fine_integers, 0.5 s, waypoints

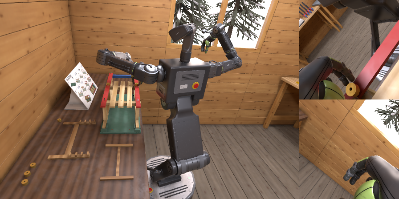R 360 -403 479, 0 0 -100, 98 -18 0, 34, tips 15 22 125, 24 71 126, 6 72 126, -10 40 66, -22 39 60. L 383 185 220, 1 0 -100, 61 80 1, 31, tips 15 -24 125, 24 -70 125, 6 -70 125, -10 -41 66, -22 -39 59. Base. Camera -916 617 831, 80 -35 -48, -36 -93 7
35970,-40330,47889,-24085,-20152,-8,3415,1525,2223,12473,2407,7111,12592,598,7165,12552,-985,3998,6592,-2153,3876,5978,38278,18501,22003,10001,29686,129,3068,1533,-2420,12472,2374,-7003,12529,586,-6972,12520,-999,-4064,6567,-2170,-3919,5912,0,0,0

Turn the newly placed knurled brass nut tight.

35994,-40341,47863,-24094,-20156,11,3461,1517,2196,12472,2407,7155,12593,594,7127,12558,-989,3990,6590,-2105,3874,5927,38155,18616,22018,-4861,30887,69,3063,1563,-2491,12377,2372,-7008,12527,585,-6978,12517,-1006,-4080,6576,-2150,-3919,5914,-6,-7,-11
